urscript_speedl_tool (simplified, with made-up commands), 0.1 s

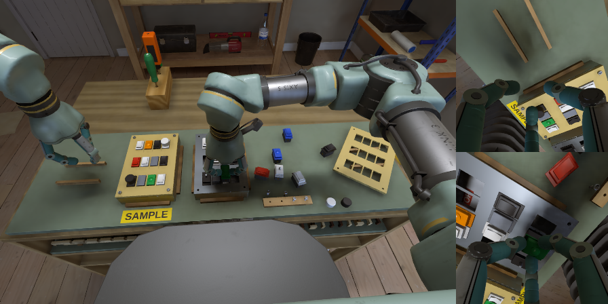R -6 479 316, 0 100 6, 7 6 -100, 20, tips 0 -17 145, 16 9 146, -16 9 146. L -350 428 322, 0 100 0, -6 0 100, 37, tips 0 27 146, 23 -14 147, -23 -14 147. Base. Head -4 52. Camera 577, 0 79 61, 100 0 0

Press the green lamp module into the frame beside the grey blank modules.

right: speedl(in_tool([0.000, 0.001, 0.027, 0.00, 0.00, 0.00]), a=5)
right: rq_move(246)
right: set_thumb([0.000, 0.000, 0.000])
right: set_index([0.000, 0.000, 0.000])
right: set_middle([0.000, 0.000, 0.000])
left: speedl(in_tool([0.000, 0.000, 0.000, 0.00, 0.00, 0.00]), a=5)
left: rq_move(188)
left: set_thumb([0.000, 0.000, 0.000])
left: set_index([0.000, 0.000, 0.000])
left: set_middle([0.000, 0.000, 0.000])
set_base([0.000, 0.000, 0.00])
set_head([0.00, 0.00])
